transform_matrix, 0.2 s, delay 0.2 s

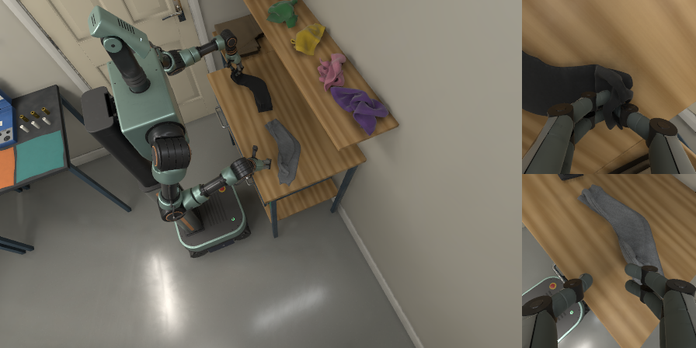R 379 -149 933, 46 41 -79, 78 -62 13, 39, tips 0 -29 146, 12 27 147, -12 28 147. L 477 500 854, 4 -1 -100, -65 76 -3, 0, tips 0 10 146, 12 -5 146, -12 -6 146. Base. Camera 206 -791 2148, 11 43 -90, 93 -37 -6
right matrix: 0.435 0.776 0.458 0.379 0.669 -0.618 0.412 -0.149 0.602 0.127 -0.788 0.933; gripper: 0.039; thumb: 0.000 -0.029 0.146; index: 0.012 0.027 0.147; middle: -0.012 0.028 0.147
left matrix: -0.759 -0.650 0.041 0.477 -0.651 0.759 -0.006 0.500 -0.027 -0.031 -0.999 0.854; gripper: 0.000; thumb: 0.000 0.010 0.146; index: 0.012 -0.005 0.146; middle: -0.012 -0.006 0.146
base: 0.000 0.000 0.000

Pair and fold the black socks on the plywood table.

right matrix: 0.434 0.776 0.458 0.379 0.669 -0.618 0.413 -0.149 0.603 0.127 -0.787 0.933; gripper: 0.040; thumb: 0.000 -0.029 0.145; index: 0.012 0.028 0.147; middle: -0.012 0.028 0.146
left matrix: -0.830 -0.549 0.104 0.488 -0.546 0.836 0.059 0.463 -0.119 -0.008 -0.993 0.888; thumb: 0.000 -0.013 0.133; index: 0.012 0.012 0.137; middle: -0.012 0.011 0.137
